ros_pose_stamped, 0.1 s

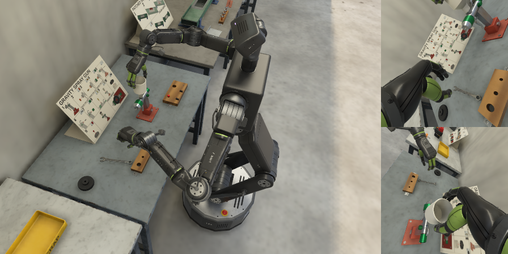R 538 15 1069, -1 -1 -100, 34 94 -1, 75, tips 14 1 124, 24 92 126, 6 92 126, -10 40 63, -22 40 56. L 485 307 942, 36 4 -93, -77 57 -27, 32, tips 15 -24 125, 24 -70 125, 6 -71 126, -10 -40 66, -21 -39 60. Base. Camera 19 1005 2042, 14 -62 -77, -95 -29 6
right_pose: {position: {x: 0.5381, y: 0.0146, z: 1.0686}, orientation: {x: -0.172, y: -0.985, z: 0.004, w: 0.004}}
right_gripper: {position: 0.0755}
right_thumb: {thumb_x: 0.0137, thumb_y: 0.0015, thumb_z: 0.1244}
right_index: {index_x: 0.0239, index_y: 0.0921, index_z: 0.1256}
right_middle: {middle_x: 0.0064, middle_y: 0.0918, middle_z: 0.1256}
right_ring: {ring_x: -0.0096, ring_y: 0.0400, ring_z: 0.0625}
right_little: {little_x: -0.0219, little_y: 0.0398, little_z: 0.0563}
left_pose: {position: {x: 0.4854, y: 0.3067, z: 0.9416}, orientation: {x: -0.457, y: 0.870, z: -0.066, w: 0.170}}
left_gripper: {position: 0.0319}
left_thumb: {thumb_x: 0.0145, thumb_y: -0.0235, thumb_z: 0.1245}
left_index: {index_x: 0.0239, index_y: -0.0703, index_z: 0.1255}
left_middle: {middle_x: 0.0063, middle_y: -0.0707, middle_z: 0.1255}
left_ring: {ring_x: -0.0102, ring_y: -0.0399, ring_z: 0.0660}
left_little: {little_x: -0.0212, little_y: -0.0389, little_z: 0.0595}
base: {forward: 0.0000, left: 0.0000, turn_left: 0.000}

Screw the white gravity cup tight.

right_pose: {position: {x: 0.5377, y: 0.0146, z: 1.0704}, orientation: {x: -0.171, y: -0.985, z: 0.004, w: 0.003}}
right_gripper: {position: 0.0818}
right_thumb: {thumb_x: 0.0147, thumb_y: -0.0025, thumb_z: 0.1244}
right_index: {index_x: 0.0239, index_y: 0.0961, index_z: 0.1256}
right_middle: {middle_x: 0.0065, middle_y: 0.0958, middle_z: 0.1256}
right_ring: {ring_x: -0.0096, ring_y: 0.0400, ring_z: 0.0645}
right_little: {little_x: -0.0219, little_y: 0.0399, little_z: 0.0583}
left_pose: {position: {x: 0.4964, y: 0.3303, z: 0.9310}, orientation: {x: -0.501, y: 0.849, z: -0.059, w: 0.156}}
left_gripper: {position: 0.0419}
left_thumb: {thumb_x: 0.0145, thumb_y: -0.0166, thumb_z: 0.1245}
left_index: {index_x: 0.0239, index_y: -0.0773, index_z: 0.1255}
left_middle: {middle_x: 0.0063, middle_y: -0.0777, middle_z: 0.1255}
left_ring: {ring_x: -0.0102, ring_y: -0.0399, ring_z: 0.0655}
left_little: {little_x: -0.0208, little_y: -0.0389, little_z: 0.0596}
